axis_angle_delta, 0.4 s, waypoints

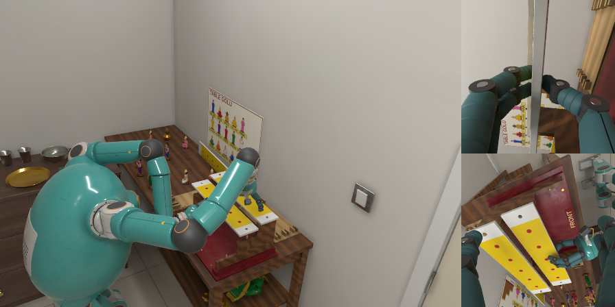R 438 -371 1165, 9 20 -98, -94 35 -1, 126, tips 0 -75 145, 12 75 146, -12 74 146. L 478 -150 1026, 100 -1 8, 8 0 -100, 2, tips 0 10 144, 12 -9 146, -12 -9 146. Base. Camera -173 -1208 1907, 49 74 -45, 85 -53 5

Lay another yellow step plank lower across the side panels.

right position: 0.0 0.0 0.0; thumb: 0.0 -0.1 0.0; index: 0.0 0.0 0.0; middle: 0.0 0.0 0.0
left position: 0.5 0.1 -2.2; rotation: 0.09 0.99 0.06 0.1; gripper: 0.0; thumb: 0.0 -2.6 -1.5; index: 0.0 2.4 -1.3; middle: 0.0 2.4 -1.4
base: 0.0 0.0 0.0
